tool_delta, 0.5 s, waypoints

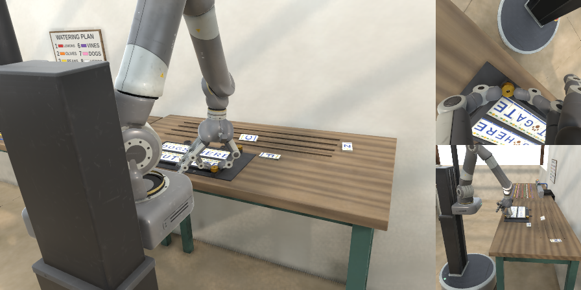R -44 491 991, -12 99 -2, -97 -12 -19, 21, tips 0 -24 157, 30 114 166, 0 20 159, -30 111 168. Base. Camera 1382, -2 38 92, 100 6 0

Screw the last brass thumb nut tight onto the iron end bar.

R498499502500486621485t500518490i500485509m500473484r500494504 B500500501
